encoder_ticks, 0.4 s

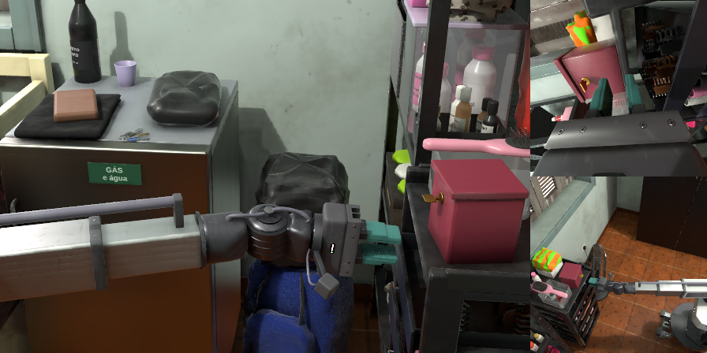R joints -20 134 118 -74 -18 -14, 846 228 869, 100 4 -8, -8 1 -100, 24. Torso joints 414. Camera 745 -688 1408, -8 90 -43, 100 10 1
1824,134,118,1202,1845,1889,24,414

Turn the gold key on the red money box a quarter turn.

1833,134,118,1014,1927,2058,24,413
